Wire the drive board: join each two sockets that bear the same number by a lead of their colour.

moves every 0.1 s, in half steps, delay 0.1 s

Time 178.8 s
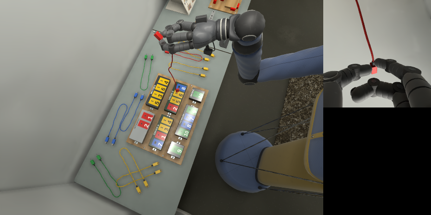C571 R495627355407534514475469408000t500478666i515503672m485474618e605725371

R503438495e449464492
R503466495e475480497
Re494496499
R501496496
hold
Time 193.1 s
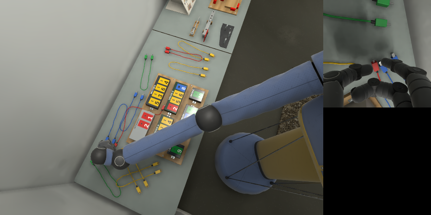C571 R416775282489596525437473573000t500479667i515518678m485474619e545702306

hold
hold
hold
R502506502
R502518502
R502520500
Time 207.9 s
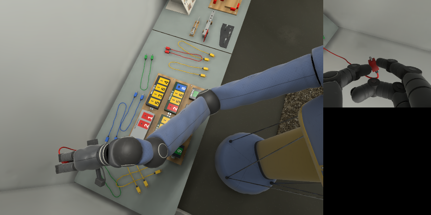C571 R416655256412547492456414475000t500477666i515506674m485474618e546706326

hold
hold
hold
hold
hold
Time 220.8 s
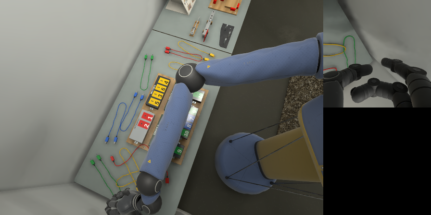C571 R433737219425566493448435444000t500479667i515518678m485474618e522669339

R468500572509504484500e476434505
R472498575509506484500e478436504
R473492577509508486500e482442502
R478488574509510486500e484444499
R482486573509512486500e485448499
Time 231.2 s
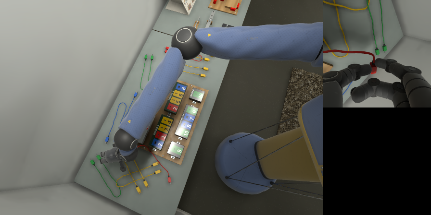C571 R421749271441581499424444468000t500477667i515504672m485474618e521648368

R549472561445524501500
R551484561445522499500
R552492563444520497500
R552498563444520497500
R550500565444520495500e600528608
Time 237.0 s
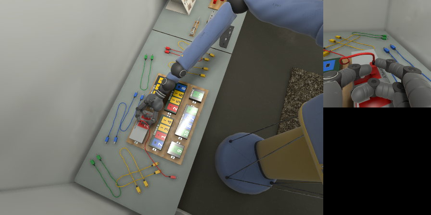C571 R459766321439544434426498567000t500477666i515503672m485474618e584670438

R503510495t500506499i500493498
R503512495t500509497i500493497
R505514495t500510497
R505516495t500510497
R505518495
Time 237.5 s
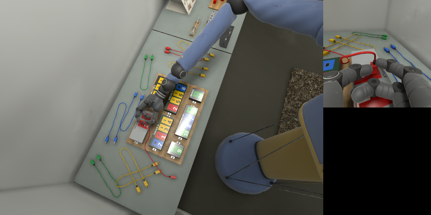C571 R459767320439544434426499567000t500479666i515506673m485474618e583671437

R505520495
hold
R507518496
R505514497
R506508499
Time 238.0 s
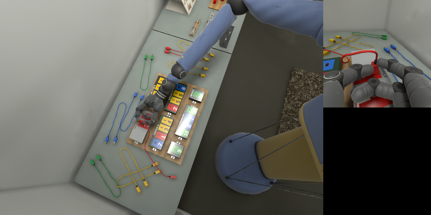C571 R459767320439543434426498567000t500481666i515507673m485474618e583672437

R504504499
R504500499
R504498499
hold
hold
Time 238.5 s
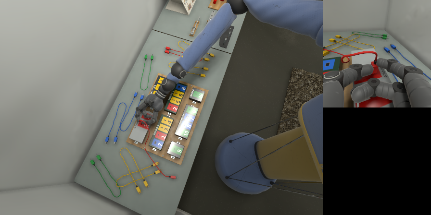C571 R459767321439544434426499567000t500480667i515507673m485474618e584671437

R505498495506502511500
R507498494512504518500
R505500495511502514500
R504504497
R502508498
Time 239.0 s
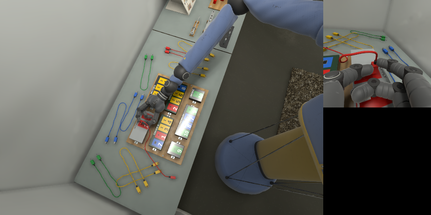C571 R459767320435542437427488568000t500481667i515507674m485474618e585672437

R502510498
R502514498
R504516497
R504518497
R503520495
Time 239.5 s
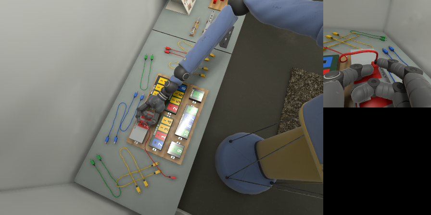C571 R459768320435542437427488568000t500481667i515508674m485474618e585673437

R501516496
R501518496502502500500
R503520495
R503518495t500498500
R502512498t500496499
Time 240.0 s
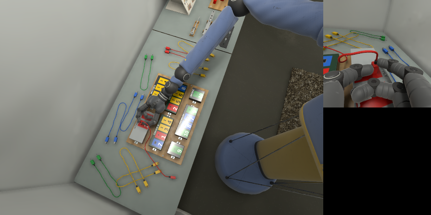C571 R459768320434541437428488568000t500481666i515508673m485474618e585674436

R502506498t500495499
R504500497e496494501
R505496497t500501498i500493497e496490503
R507494496t500505498
R507496496
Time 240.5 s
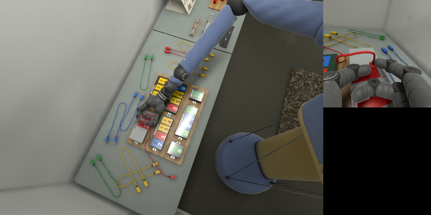C571 R458768320434542438428488568000t500476665i515504672m485474618e584673437

hold
Rt500504502
Rt500505502i500509504
Rt500506502
Rt500507500i500509504
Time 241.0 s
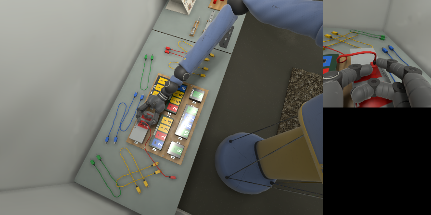C571 R459768320434542438428488568000t500480667i515508674m485474618e585672437

Rt500505498i500508502
Rt500501499i500506501
Rt500496499i500505500
Rt500495500
Rt500495500i500501500
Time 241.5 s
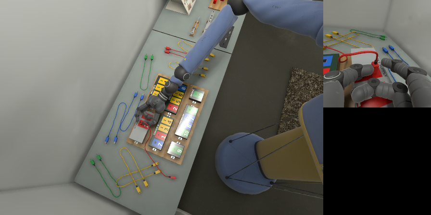C571 R459768320434542438428488568000t500480666i515518677m485474618e585672437

Rt500496499
Rt500500499
Rt500502500
Rt500503501i500500501
hold
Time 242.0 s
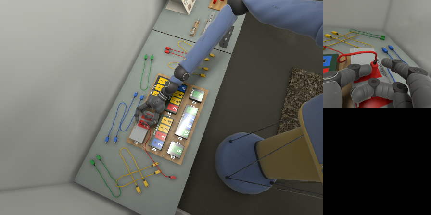C571 R459768320434542438428488568000t500478666i515519677m485474618e585672437

R504496499
R516488509t500502499
R531478524t500503498
R552466543t500502499
R564454554t500500501
R564436554t500499501
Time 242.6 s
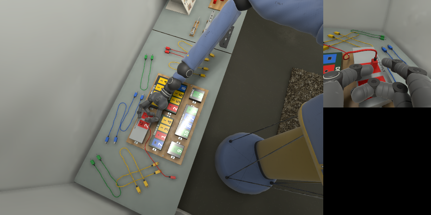C571 R465764325434542438428488568000t500481665i515519678m485474618e590668442

R554418546
R532410526e532432538
R515420511e520444527
R504448501
hold
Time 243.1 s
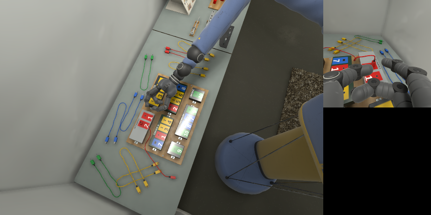C571 R476745336434542438428488568000t500480666i515519678m485474618e600651454

hold
hold
B500500501
B497498508
B493493521
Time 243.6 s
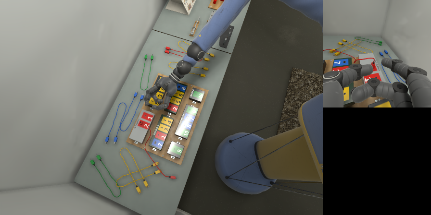C571 R476743336434542438428488568000t500480666i515519678m485474618e601650455

B489488536
R502496500 B485484550
B482480560
B479477569
B478475574
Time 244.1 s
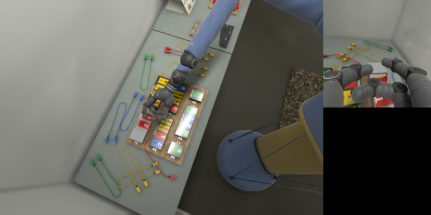C571 R474743315444542429419488557000t500480666i515519678m485474618e581650450

B478475576
B479475574
B480478568
B482480560
B485484548
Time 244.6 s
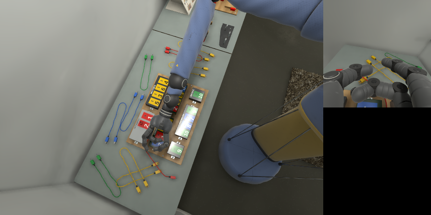C571 R478743275464542417407488534000t500480666i515519678m485474618e547650433

B490489535
B494494520
hold
hold
hold
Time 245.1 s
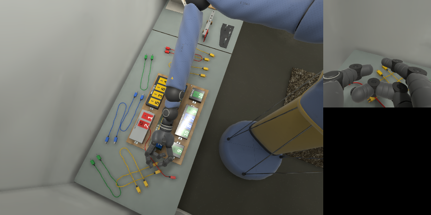C571 R483743259473542414404488524000t500480666i515519678m485474618e534650424

hold
hold
R507496494511482514500
R510496488520464529500
R509494484526456536500
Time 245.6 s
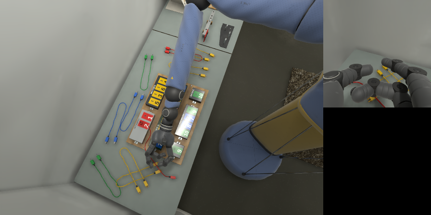C571 R484743259475544413403484520000t500480666i515519678m485474618e534650424

R509496486523454534500
R510494488521450534500
R508496490519450535500
R508494490517450533500
R508496488517448531500e470486465
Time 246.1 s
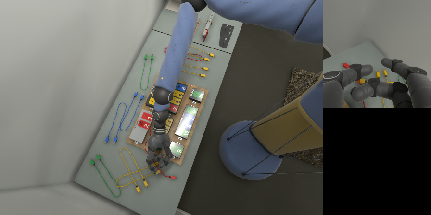C571 R486743256495554416415454475000t500480666i515519678m485474618e529647419

R508494488515446532500e467486458
R506496489512448530500e466486456
R508496488510446531500
R506496491508444531500
R506496491506444529500
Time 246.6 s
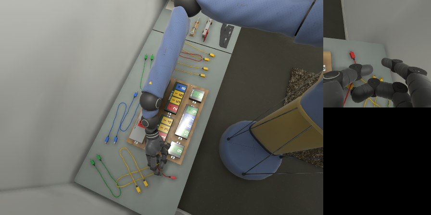C571 R488743254516564425452438437000t500480666i515519678m485474618e522643409

R506496491503444526500
R508496488503444526500
R506496489501444526500
R508498488501442524500e460476422
R508498488499440523500e461472418
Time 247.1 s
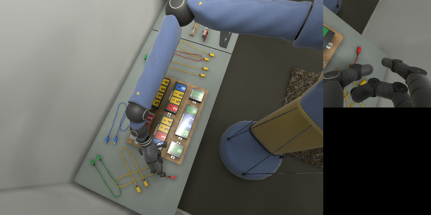C571 R489743252533571438504433425000t500480666i515519678m485474618e513640395

R508496488496440521500e462472416
R508498488496442521500
R508498488496440519500
R508498488495440517500
R508498488493440516500
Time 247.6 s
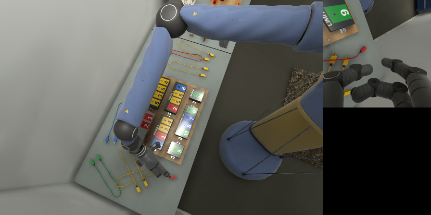C571 R490743250548576456552436444000t500480666i515519678m485474618e505633375

R508498488493438516500
R510498488491438514500e476460393
R510498488490438512500e482458389
R510500488490438510500e487464386
R510500488490438510500e489464384
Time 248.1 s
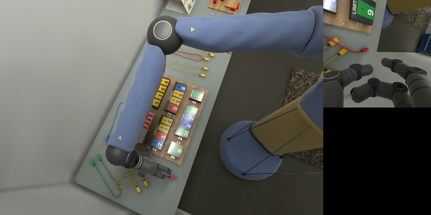C571 R492744248556580477579441487000t500480666i515519678m485474618e500624351

R512502487489438508500
R510500488489440506500
R512500487489438504500
R512500487488438502500
R512500487488438500500
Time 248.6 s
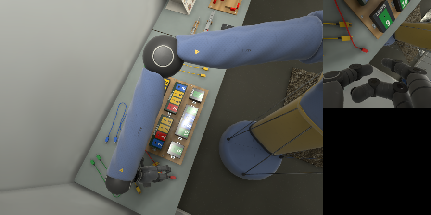C571 R494745245558582500576446537000t500480666i515519678m485474618e500614325

R514504487487438498500
R513504485487438497500
R516506487487438497500
R516504487487440495500e534480389
R516506487487442495500e534486395
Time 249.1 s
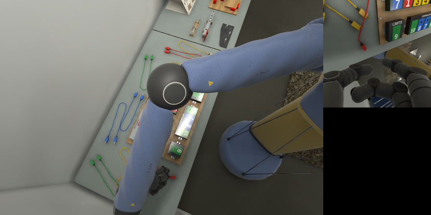C571 R496746242554581521542452577000t500480666i515519678m485474618e505608299

R517512482489446494500e527510413
R517514482491456496500e521524434
R514514491495474497500
R505498497
hold
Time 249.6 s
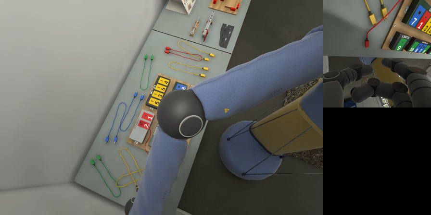C571 R499749239547581534504459591000t500480666i515519678m485474618e511607283

hold
hold
R504498499500500500500
R507514503
R509546513500498500500
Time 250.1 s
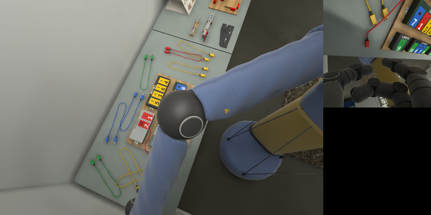C571 R499749239547581534504459591000t500480666i515519678m485474618e511607283

R510574518500496500500
R510584518500494500500e508586490
R509578513e509588492
R506568509e512574487
R505552505e514552481
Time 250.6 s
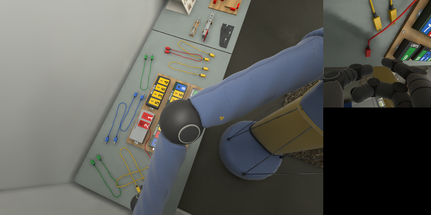C571 R500767243547581536500459591000t500480666i515519678m485474618e511622282

R505536503
R504524499
hold
hold
hold
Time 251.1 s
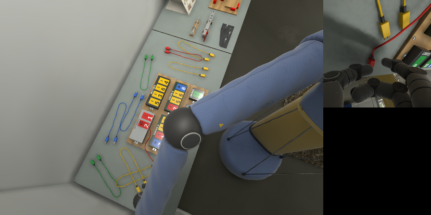C571 R501776243546581536500459591000t500480666i515519678m485474618e513629279

hold
R506504501
R508512498498498500500
R510516498
R510514498500500502500
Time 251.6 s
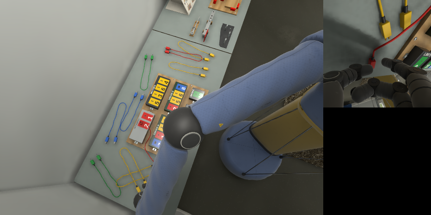C571 R501778243546581536500460592000t500480666i515519678m485474618e513630280

R508512500
R507508503
R505504505
R503502505
hold
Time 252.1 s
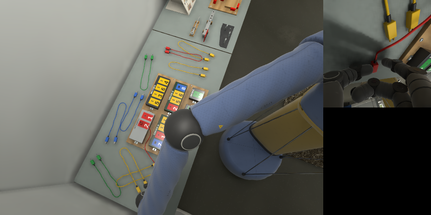C571 R502781243545582536500460591000t500480666i515519678m485474618e514633279

hold
R504496501
hold
hold
R504498501
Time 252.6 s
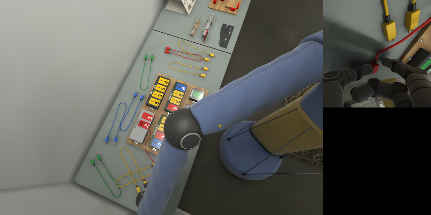C571 R502781244545582536500460591000t500480666i515519678m485474618e513633280

R504500501
R504502499
R502502500
hold
Ri500499500
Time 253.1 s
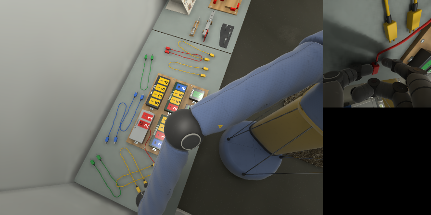C571 R502782244545582536500460591000t500480666i515519678m485474618e514633279

Ri500498500
hold
Ri500497501
R504496501i500496501
R504494501
Ri500497499
Ri500499498
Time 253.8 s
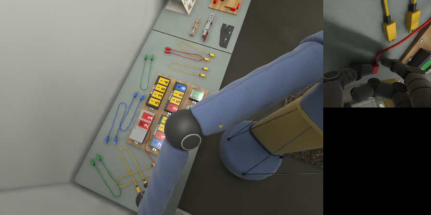C571 R502782244545582536500459591000t500480666i515517679m485474618e514633279

Ri500503499
Ri500504499
Ri500491497
Ri500491497
Ri500491497
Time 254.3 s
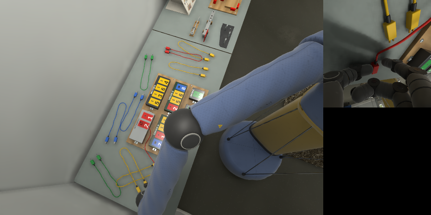C571 R502782244545582536500460591000t500480666i515518677m485474618e514633280

Ri500491496
Ri500491496
Ri500491496
Rt500501499i500492496
Rt500500499i500492496
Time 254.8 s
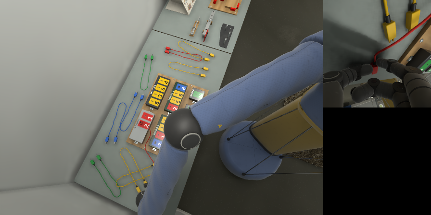C571 R502782244545582536500460591000t500479667i515506673m485474618e513633280

Ri500492496
Ri500492496
Rt500503498i500492495
Rt500505498i500492496
Rt500506498i500492496
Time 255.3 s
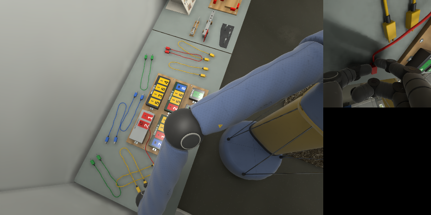C571 R502781244545582536500460591000t500477666i515503672m485474618e514633280

hold
R504492501
R504482501
R502470500
R502460500
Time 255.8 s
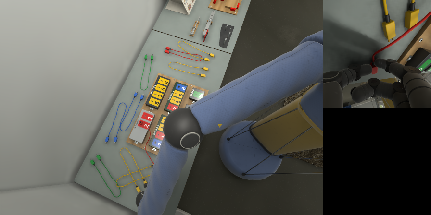C571 R502780244545582536500460592000t500478666i515503672m485474618e513632280

R504452501
R504448501
R504456501
R502474500
hold
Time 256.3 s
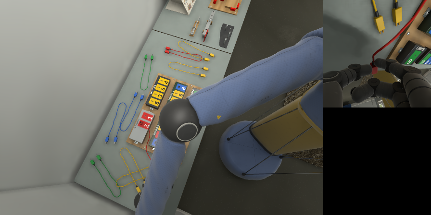C571 R502770244545582536501460592000t500478666i515503672m485474618e510623284

hold
hold
hold
R503460504500506500500
R502422508500516502500
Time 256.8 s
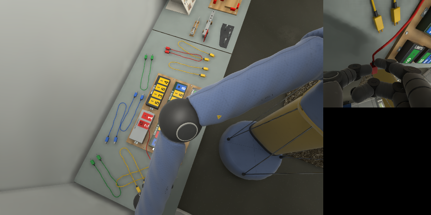C571 R502769244545582536500460591000t500478666i515503672m485474618e511622284

R493398526501532506500
R489402547503546505500
R484422560503554504500e467462637
R481442565503558504500e476478644
R481464567504558501500e482502642
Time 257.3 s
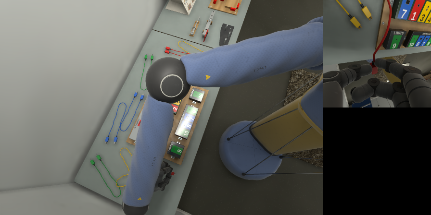C571 R499748251550583522529459586000t500478666i515503672m485474618e502608311

R481474569504560499500e492516649
R483486567505562497500
R485488564505562497500
R486494560505560495500
R487496556505560493500
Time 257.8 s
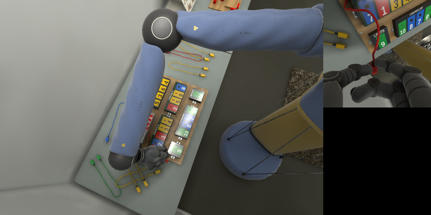C571 R493743267555583497569456557000t500478666i515503672m485474618e499610350

R488498551505560493500
R488498549504560491500
R489496547504560489500e534526607
R491496547506560489500
R491496547505560487500
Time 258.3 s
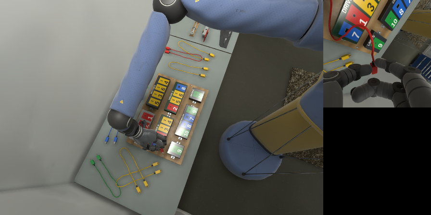C571 R489743280553580472585448512000t500478666i515503672m485474618e506618382

R491498545505560487500
R492498542503558485500
R492498542503560485500
R492498540503558483500
R492496540502558481500
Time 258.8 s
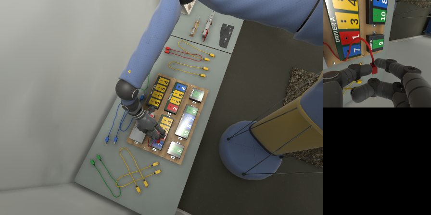C571 R486743291542577451572439466000t500478666i515503672m485474618e518624408

R493498538502558481500
R495498538502558481500
R494498540500558480500
R494498540500558478500
R493498538498558478500
